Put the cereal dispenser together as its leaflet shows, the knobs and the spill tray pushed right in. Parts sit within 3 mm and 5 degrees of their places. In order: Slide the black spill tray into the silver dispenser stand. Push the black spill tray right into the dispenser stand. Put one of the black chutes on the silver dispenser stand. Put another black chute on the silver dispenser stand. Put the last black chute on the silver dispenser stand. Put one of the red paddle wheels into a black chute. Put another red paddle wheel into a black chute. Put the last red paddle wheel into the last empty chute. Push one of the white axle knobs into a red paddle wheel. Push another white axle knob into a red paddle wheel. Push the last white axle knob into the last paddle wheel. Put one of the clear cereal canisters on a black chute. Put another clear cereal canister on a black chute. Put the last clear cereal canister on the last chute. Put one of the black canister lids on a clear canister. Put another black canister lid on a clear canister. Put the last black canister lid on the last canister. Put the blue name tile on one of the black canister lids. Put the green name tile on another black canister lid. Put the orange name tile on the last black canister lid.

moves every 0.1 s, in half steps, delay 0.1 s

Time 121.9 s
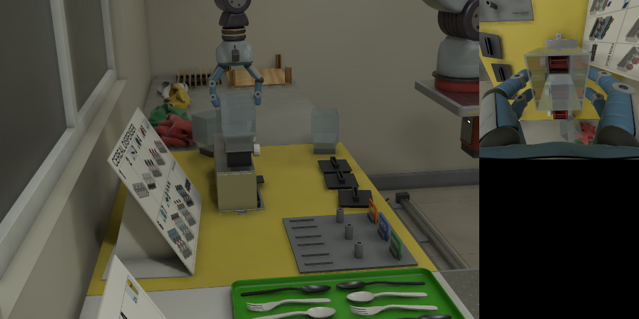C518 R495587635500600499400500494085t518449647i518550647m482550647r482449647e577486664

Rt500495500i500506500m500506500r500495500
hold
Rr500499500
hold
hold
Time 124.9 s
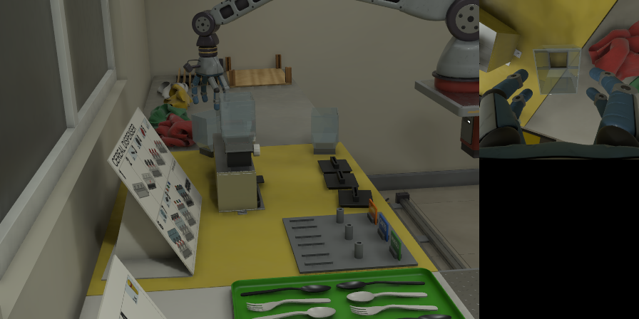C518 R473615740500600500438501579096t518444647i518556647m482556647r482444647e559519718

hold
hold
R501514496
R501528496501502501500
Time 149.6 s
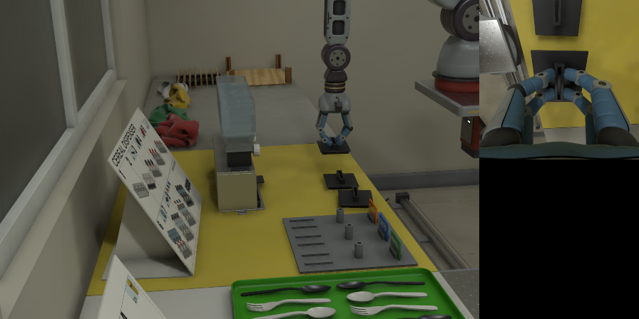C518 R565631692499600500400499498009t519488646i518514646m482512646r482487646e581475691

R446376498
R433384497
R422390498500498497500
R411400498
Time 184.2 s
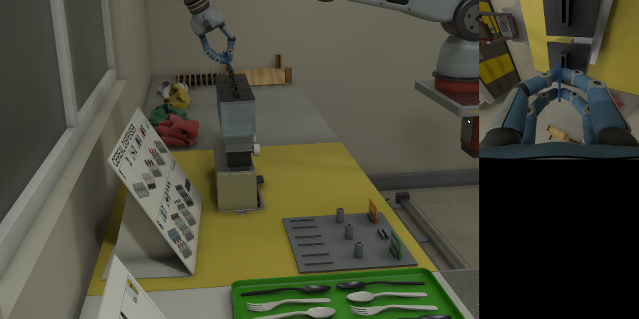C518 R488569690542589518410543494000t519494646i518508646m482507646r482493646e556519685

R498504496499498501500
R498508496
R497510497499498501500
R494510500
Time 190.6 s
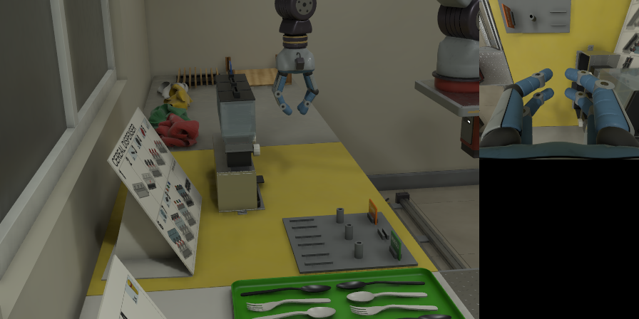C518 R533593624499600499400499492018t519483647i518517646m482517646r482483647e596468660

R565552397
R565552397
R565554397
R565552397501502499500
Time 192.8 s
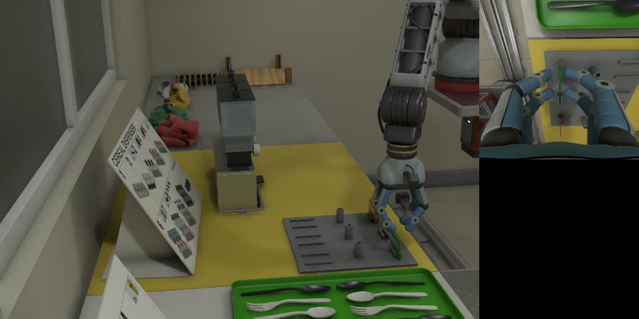C518 R579636550500600500400500493018t519483647i518517646m482517646r482483647e611505607

R496552504
R499540501
R500524500
hold
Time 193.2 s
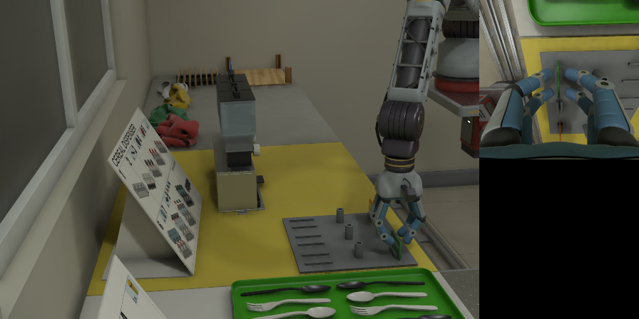C518 R578645551500600500400500493018t519483647i518517646m482517646r482483647e609512605

hold
hold
Rt500504500i500498501m500497501r500504500
Rt500506500i500496501m500496501r500506500
Ri500496500m500495500
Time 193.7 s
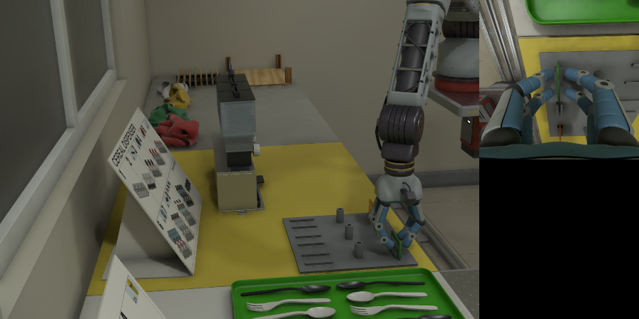C518 R578646551500600500400500493015t519485647i518516647m482516647r482484647e609512605

Rt500506500i500494500m500494500r500506500
Rt500505500i500494500m500494500r500506500
Rt500506500i500495500m500494500r500506500
Rt500505500i500494500m500494500r500506500
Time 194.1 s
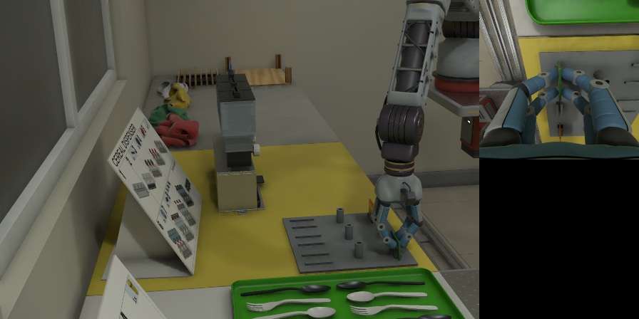C518 R578646551500600500400500493004t519491647i518511647m482510647r482490647e609512605

Rt500505498i500493497m500493497r500507497
Rt500513492i500480489m500480489r500519489
Rt500521487i500470481m500469480r500530480
Rt500523486i500468479m500467478r500532478
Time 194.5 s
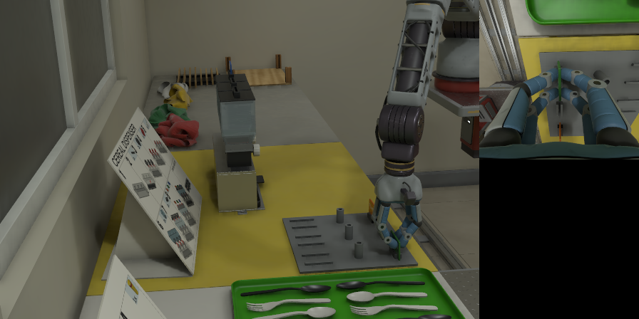C518 R578646551500600500400500493000t519494646i518508646m482508647r482493647e609512605

Rm500468479r500532479
Rt500522487
Ri500469480r500531480
hold
R500496500
R500476500
R499452501
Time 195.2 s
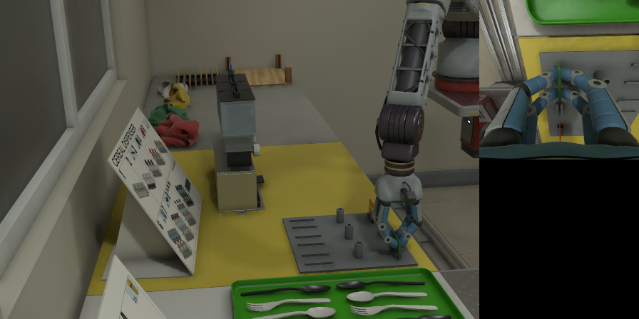C518 R578646551500600500400500493000t519494646i518508646m482507646r482494646e609512605

R495420509501500501500
R486402520
R473392537502502504500
R458400556502502507500
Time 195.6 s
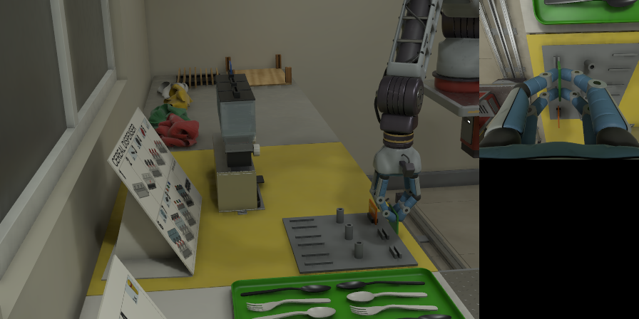C518 R576629554499600500400499494000t519494646i518508646m482507646r482494646e611501610

R445416575503500508500
R437430586504500510500
R432440592504500510500
R432442592505502513500
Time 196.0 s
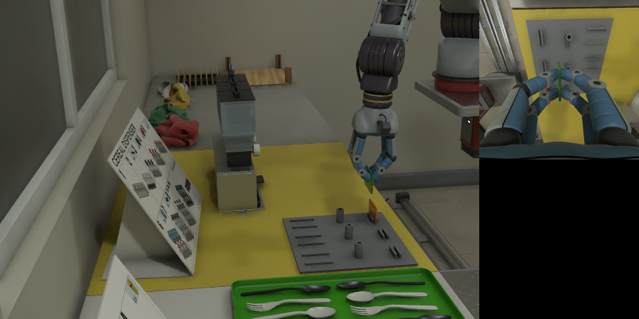C518 R566614567494600501400494494000t519494646i518508646m482507646r482494646e609486622

R430446594505502513500
R433446594505500513500
R432446595503500511500
R432444595503502511500
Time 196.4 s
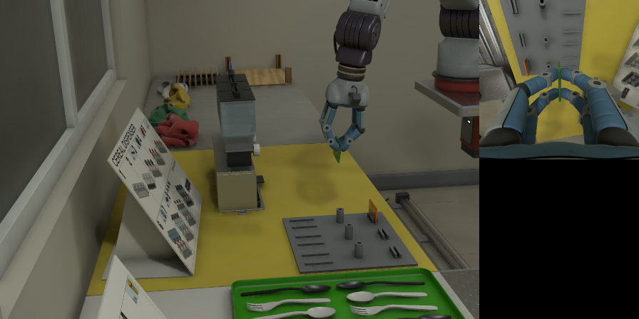C518 R551601588485599504401485494000t519494646i518508646m482507646r482494646e607475634

R430444594503502511500
R432444592506500511500
R432444592506500511500
R430444594503500511500
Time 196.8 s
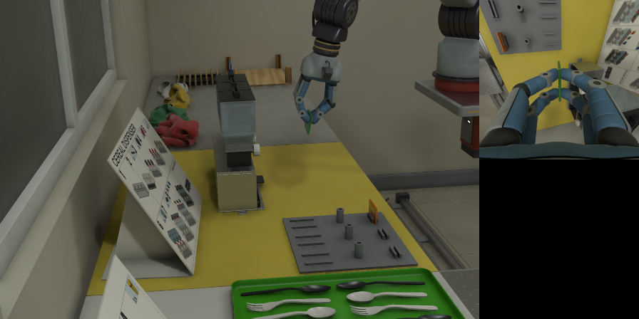C518 R537590607478597506403478494000t519494646i518508646m482507646r482494646e606467647

R432444595503502511500
R432444595503502511500
R432444592505502513500
R430444594505500513500
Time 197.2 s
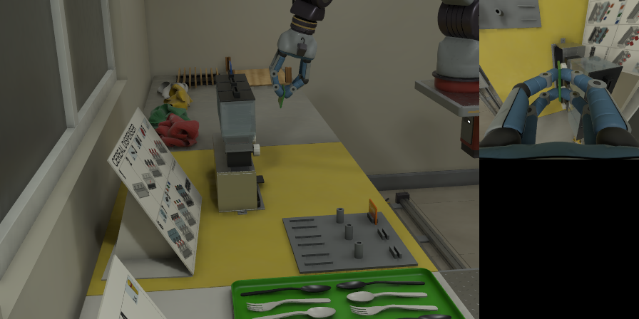C518 R523578627470595508405471495000t519494646i518508646m482507646r482494646e606462659

R433444594505500513500
R432444595503500511500
R430446594503502511500
R432452592503502511500
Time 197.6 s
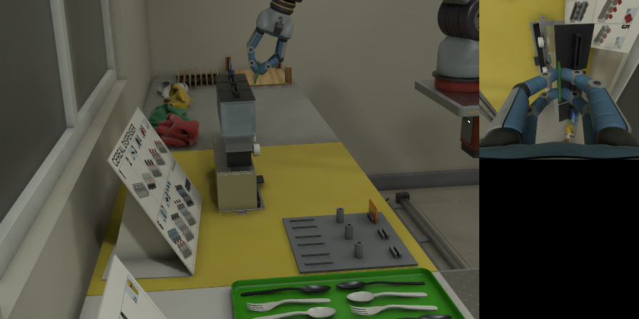C518 R509567646463592510407463494000t519494646i518508646m482507646r482494646e606458669

R441478582503500511500
R451510566503500508500
R470534540503500506500
R488536516
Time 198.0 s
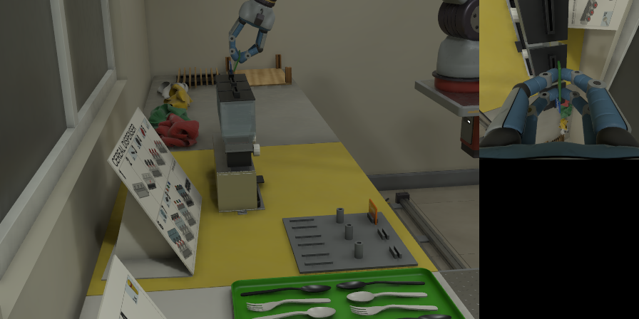C518 R497565661457590512410458494000t519494646i518508646m482507646r482494646e603459676

R499524501
hold
hold
hold
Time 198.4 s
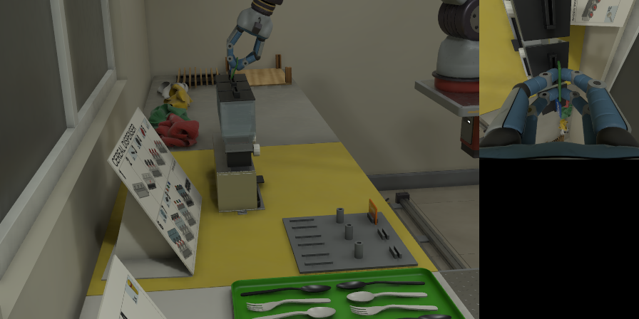C518 R497569662456589512410457494000t519494646i518508646m482507646r482494646e600461676

R504504501502500504500
R509510503502498507500
R510512501500498506500
R508510500
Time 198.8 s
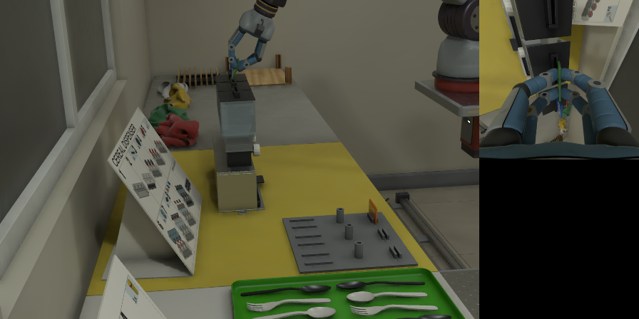C518 R498570663454588513411454493000t519494646i518508646m482507646r482494646e601460676

R506508500
R503508500
R496504502501500487500
R490500499502500472500
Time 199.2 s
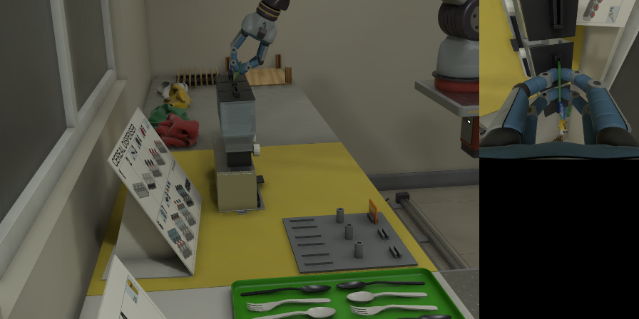C518 R499572663454588512411454493000t519494646i518508646m482507646r482494646e601460676

R483498498502500463500
R483498495503500462500
R480500495502500460500
R481500493502500463500
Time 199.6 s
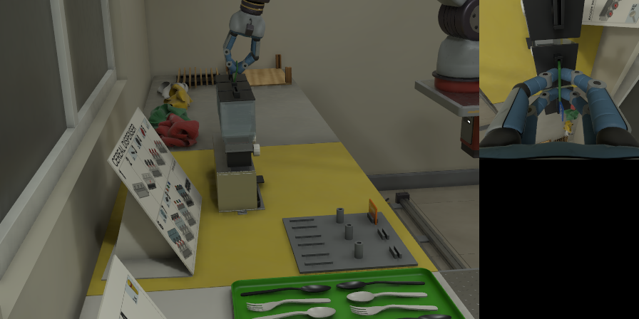C518 R496571662477596514403478492000t519494646i518508646m482507646r482494646e593466675

R484500496501500470500
R490500496502500480500
R496500499501500490500
hold
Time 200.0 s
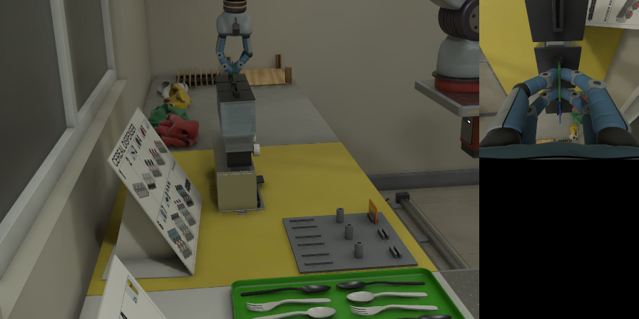C518 R494571661494599514400495492000t519494646i518508646m482507646r482494646e583475673

hold
hold
R499504501493500499500
R499506504487500499500
R499506507484500499500
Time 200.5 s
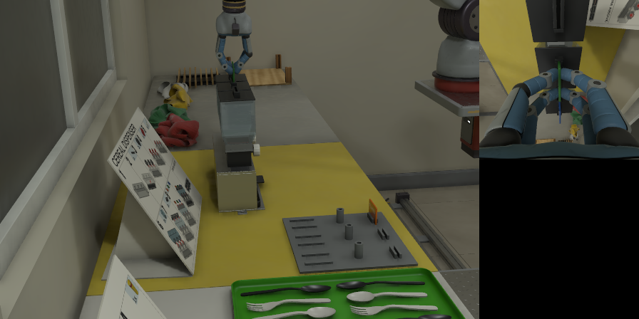C518 R494571661496599513400497492000t519494646i518508646m482507646r482494646e583476674

R499506507486500500500
R499508507489500500500
R497510509490500499500
R497510509490500499500
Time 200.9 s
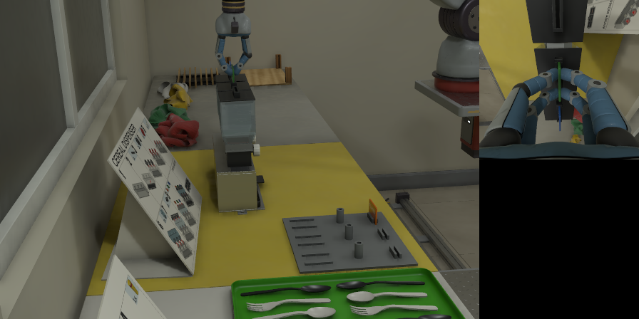C518 R494573662496600504400496492000t519494646i518508646m482507646r482494646e582475677

R497510506492500500500
R500508503494500500500
R501504501
hold
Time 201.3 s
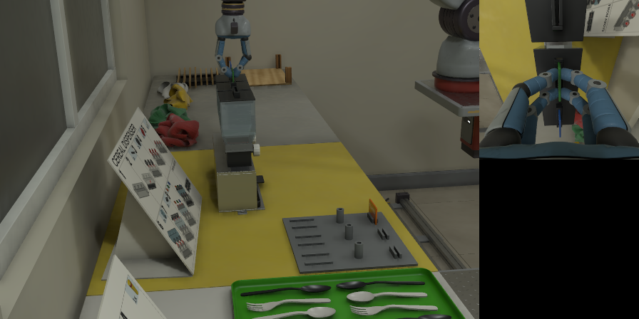C518 R493575663496600498400496492000t519494646i518508646m482507646r482494646e582475679

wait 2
Rt500512494i500483492m500483491r500517491
Rt500499500i500499500m500499500r500501500
Ri500501500m500501500r500499500
hold
Rt500500499i500500499r500500499
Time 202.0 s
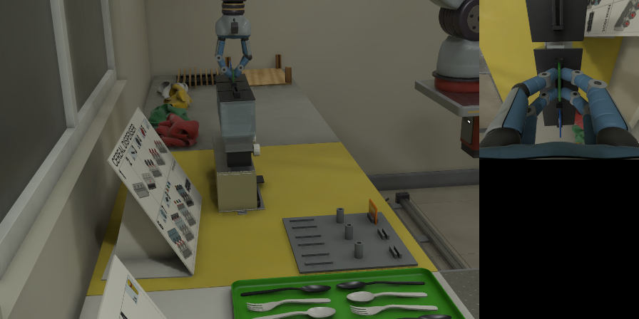C518 R494575663496600498400496492000t519493646i518509647m482508647r482492647e582475679

Rt500499500i500500499m500500499r500500499
Rt500495500i500504500m500504500r500495500
Rt500490500i500509500m500509500r500491500
Rt500492500r500491500
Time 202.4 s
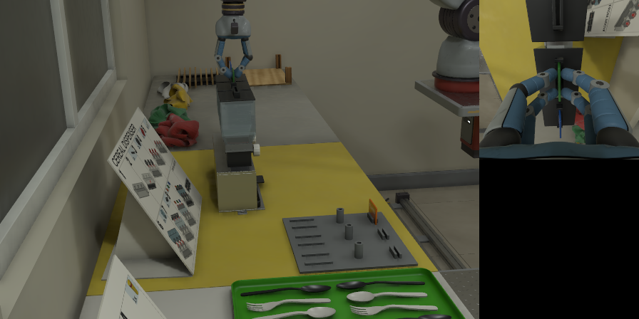C518 R494575663496600498400496492007t519489646i518512646m482511646r482489646e582475679

Rt500496500i500504500m500505500r500495500
Rm500501500
hold
R500488500
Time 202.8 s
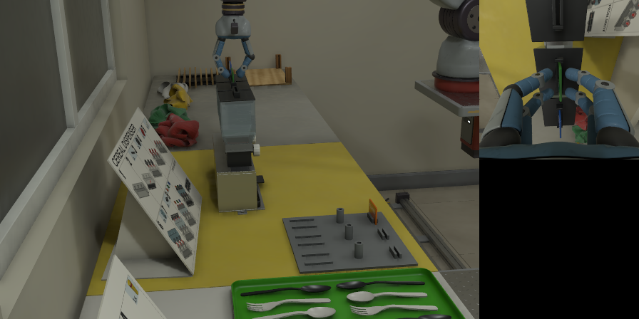C518 R494575663496600498400496492018t519483646i518517646m482517647r482483646e582475679

R500464500
R514448488
R539448468
R565478446501500499500
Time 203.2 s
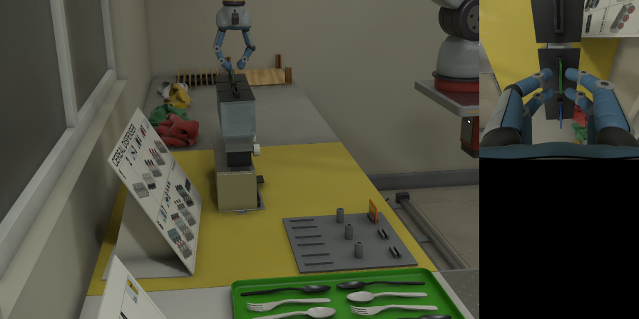C518 R495568662496600498400496493018t519483646i518517646m482517646r482483646e584473679

R579522434
R585560429
R589572427500500497500
R590572426
